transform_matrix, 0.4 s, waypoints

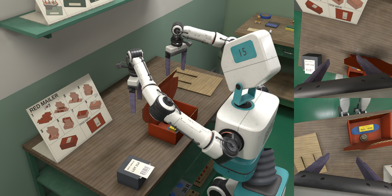R 542 -227 234, 0 0 -100, 28 96 0, 110. L 533 177 236, 0 0 -100, 35 -94 0, 110. Base. Camera -224 1209 1106, 47 -69 -55, -83 -56 0
right matrix: -0.959 0.284 -0.005 0.542 0.284 0.959 0.003 -0.227 0.005 0.001 -1.000 0.234; gripper: 0.110
left matrix: 0.937 0.351 -0.003 0.533 0.351 -0.937 0.003 0.177 -0.002 -0.004 -1.000 0.236; gripper: 0.110
base: 0.000 0.000 0.000

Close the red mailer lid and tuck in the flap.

right matrix: -0.976 0.217 0.001 0.538 0.217 0.976 0.002 -0.189 -0.001 0.002 -1.000 0.218
left matrix: 0.962 0.271 -0.003 0.530 0.271 -0.962 0.005 0.134 -0.002 -0.005 -1.000 0.218
